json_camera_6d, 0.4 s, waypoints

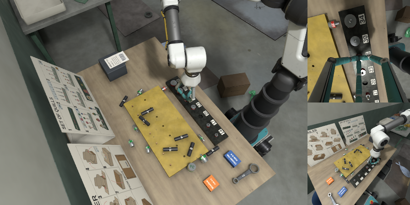R 163 -27 1047, 3 48 88, 98 15 -11, 4, tips 0 -7 199, 7 5 199, -8 5 199. Base. Camera 946, -4 -49 -87
{"arm": {"position": [0.163, -0.027, 1.047], "rotation": [0.185, -0.863, 0.470, 0.982, 0.149, -0.112], "gripper": 0.004, "thumb": [0.000, -0.007, 0.199], "index": [0.007, 0.005, 0.199], "middle": [-0.008, 0.005, 0.199]}, "base": [0.000, 0.000, 0.000]}

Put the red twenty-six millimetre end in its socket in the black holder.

{"arm": {"position": [0.163, -0.027, 1.048], "rotation": [0.185, -0.863, 0.470, 0.982, 0.149, -0.112], "gripper": 0.009, "thumb": [0.000, -0.010, 0.199], "index": [0.010, 0.006, 0.199], "middle": [-0.011, 0.007, 0.199]}, "base": [0.000, 0.000, 0.000]}
